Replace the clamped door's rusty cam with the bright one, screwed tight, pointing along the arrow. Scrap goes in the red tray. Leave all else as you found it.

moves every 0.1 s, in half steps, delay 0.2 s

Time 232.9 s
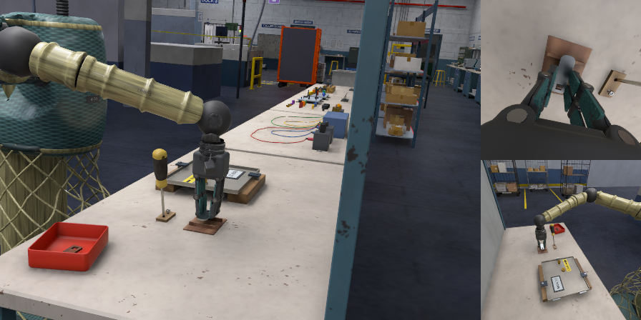C514 R488595544500600500404500529024e371508540

R487456591e494470504
R485470601e499472506
R483482606e504480506
R483494604502500501500e509484509
R484500603e515486511
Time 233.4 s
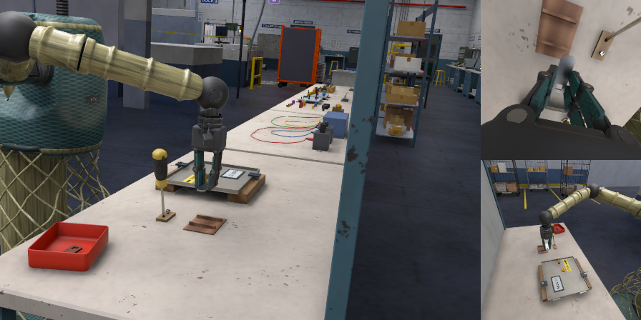C514 R484585565500600499404501529024e370501541

R486504595502498501500e517494510
R489504583
R492506562
R494506543500498500500
R496504523
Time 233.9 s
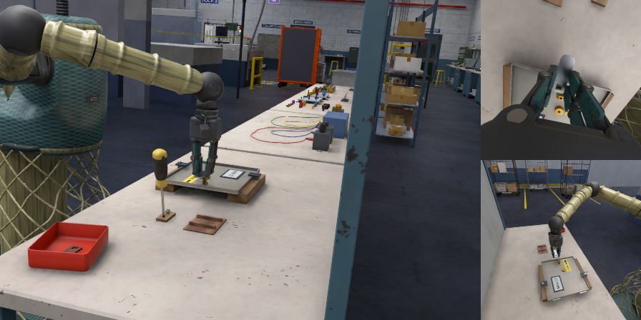C514 R481585590500600500404500528024e374498544

hold
hold
hold
hold
hold
